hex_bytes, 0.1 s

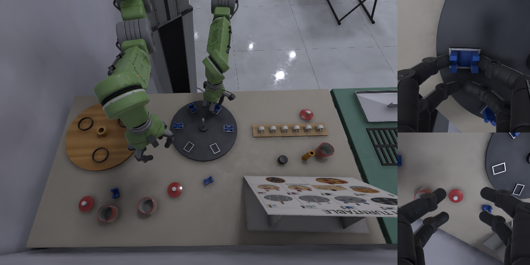R -147 534 211, 0 100 0, 78 0 63, 44, tips 18 -30 147, 18 30 146, -18 30 146, -18 -30 146. L 44 741 486, 0 100 -1, -56 -1 -83, 29, tips 18 23 146, 18 -22 146, -18 -9 141, -18 9 141. Base. Camera 774, -3 90 43, 100 3 0

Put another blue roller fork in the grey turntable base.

800800800800800800A78800800800800800800800800800800800800800800800800800800BFF8008008008007F28018007EC80C80081480C800800800
